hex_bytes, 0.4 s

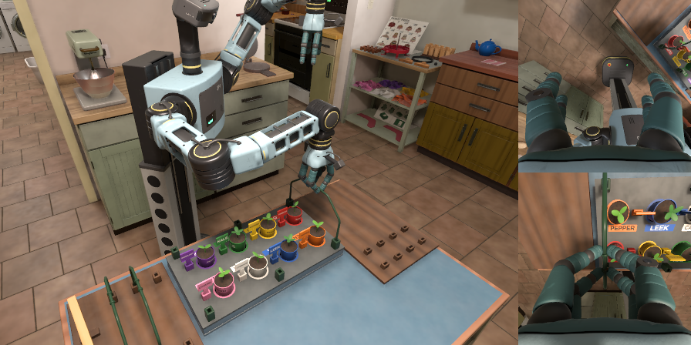R 169 555 745, 3 100 1, -84 3 -54, 2, tips 19 -9 131, 19 9 131, -19 9 131, -19 -8 131. L 181 288 1139, 0 100 0, -28 0 -96, 112, tips 19 66 131, 19 -66 131, -19 -66 131, -19 66 131. Base. Camera 753, 0 57 82, 100 -1 0

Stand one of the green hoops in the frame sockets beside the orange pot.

7F9812867800800800FFF800800800800800800800800800800800800800800800800800800000800800800800800800800800800800800800800800800
